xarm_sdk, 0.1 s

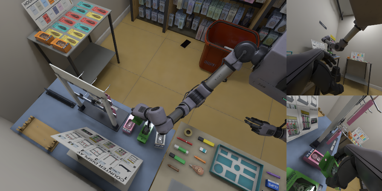R 558 -454 117, -12 -5 -99, 20 -98 3, 50, tips 15 14 125, 23 79 125, 5 79 125, -12 43 56, -28 40 51. L 81 43 53, -16 -87 -47, -76 41 -50, 63, tips 15 -8 124, 24 -86 126, 5 -86 125, -11 -40 66, -27 -38 59. Base. Camera 817 -178 1072, -35 -33 -88, -68 73 -1
right.set_servo_cartesian([558.0, -453.8, 117.5, 178.2, 7.3, 11.1])
right.set_gripper_position(447)
right.move_thumb(15.3, 13.9, 124.6)
right.move_index(23.4, 79.4, 125.5)
right.move_middle(5.0, 79.3, 125.2)
right.move_ring(-11.7, 42.6, 55.7)
right.move_little(-27.8, 40.4, 50.7)
left.set_servo_cartesian([81.2, 43.4, 53.1, -133.0, -46.5, -156.5])
left.set_gripper_position(558)
left.move_thumb(14.8, -7.7, 124.4)
left.move_index(24.0, -85.7, 125.5)
left.move_middle(5.0, -85.9, 125.4)
left.move_ring(-11.3, -39.6, 65.7)
left.move_little(-27.1, -37.6, 59.3)
base.move(0.0, 0.0, 0.0)

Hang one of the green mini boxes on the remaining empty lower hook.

right.set_servo_cartesian([556.7, -459.5, 118.7, 178.0, 7.4, 11.1])
right.set_gripper_position(316)
right.move_thumb(16.1, 28.0, 122.7)
right.move_index(22.5, 71.9, 124.7)
right.move_middle(5.0, 70.7, 123.3)
right.move_ring(-11.6, 42.6, 55.7)
right.move_little(-27.4, 39.6, 51.3)
left.set_servo_cartesian([79.9, 37.8, 52.8, -132.7, -46.7, -156.7])
left.set_gripper_position(557)
left.move_thumb(14.9, -7.7, 124.5)
left.move_index(23.6, -85.4, 125.5)
left.move_middle(5.0, -86.5, 125.4)
left.move_ring(-11.5, -39.6, 65.8)
left.move_little(-27.3, -37.6, 59.4)
base.move(-7.4, -36.4, -0.1)
